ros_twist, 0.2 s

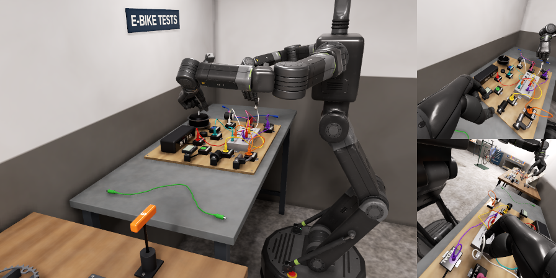R 359 -162 997, -28 -1 -96, -13 99 3, 0, tips 13 36 125, 16 58 127, 6 45 63, -10 43 56, -22 42 51. L 436 397 1114, -29 -50 -82, -86 51 0, 11, tips 15 -29 125, 15 -66 126, 6 -43 74, -10 -40 66, -22 -39 59. Base. Camera -10 1461 1421, 35 -87 -35, -93 -36 -2

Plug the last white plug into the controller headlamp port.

right_twist: {linear: {x: 0.068, y: 0.220, z: -0.093}, angular: {x: -0.07, y: 0.73, z: -0.59}}
right_gripper: {position: 0.000}
right_thumb: {thumb_x: -0.001, thumb_y: 0.020, thumb_z: -0.007}
right_index: {index_x: 0.004, index_y: -0.020, index_z: -0.011}
right_middle: {middle_x: 0.000, middle_y: 0.000, middle_z: 0.000}
right_ring: {ring_x: 0.000, ring_y: 0.000, ring_z: 0.000}
right_little: {little_x: 0.000, little_y: 0.000, little_z: 0.000}
left_twist: {linear: {x: 0.002, y: 0.002, z: -0.001}, angular: {x: 0.00, y: 0.00, z: 0.00}}
left_gripper: {position: 0.011}
left_thumb: {thumb_x: 0.000, thumb_y: 0.000, thumb_z: 0.000}
left_index: {index_x: 0.000, index_y: 0.000, index_z: 0.000}
left_middle: {middle_x: 0.000, middle_y: 0.000, middle_z: 0.000}
left_ring: {ring_x: 0.000, ring_y: 0.000, ring_z: 0.000}
left_little: {little_x: 0.000, little_y: 0.000, little_z: 0.000}
cmd_vel: {linear: {x: 0.000, y: 0.000}, angular: {z: 0.00}}
